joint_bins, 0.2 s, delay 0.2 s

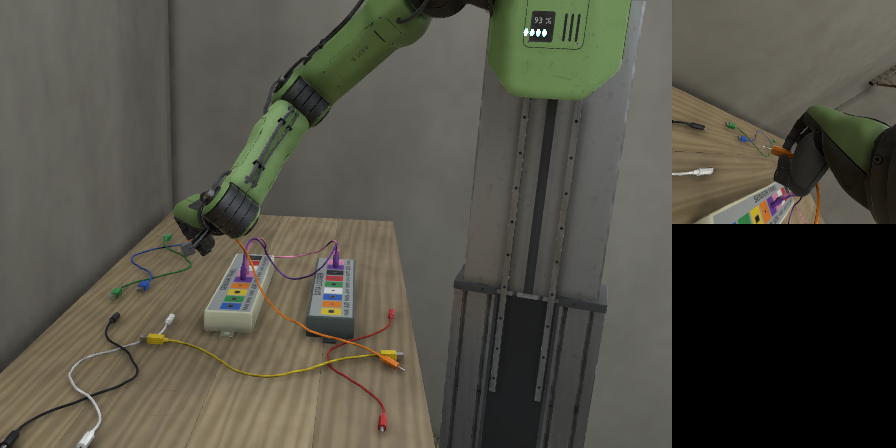R joints -31 49 93 -114 113, 91 -582 166, -55 -26 -79, -30 -82 48, 1, tips 18 35 106, 19 57 107, 7 45 62, -10 43 56. Torso joints 934. Base. Camera 1106 58 543, -91 -33 -27, -35 93 4

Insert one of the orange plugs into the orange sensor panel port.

125 129 123 129 93 0 128 128 128 128 128 128 128 128 128 128 128 128 128 128 128 128
